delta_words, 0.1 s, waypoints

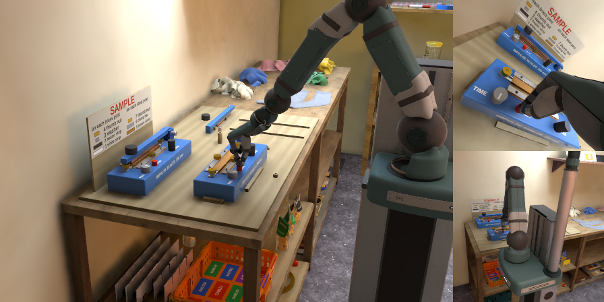R 45 599 1415, 1 100 0, -85 1 53, 0, tips 15 39 125, 17 50 125, 7 43 71. Base. Camera 701, 0 37 93, 100 -1 0

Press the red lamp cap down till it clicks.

R right 1 down 8 near 1 tipaway 0t500505498i501499499m500500502
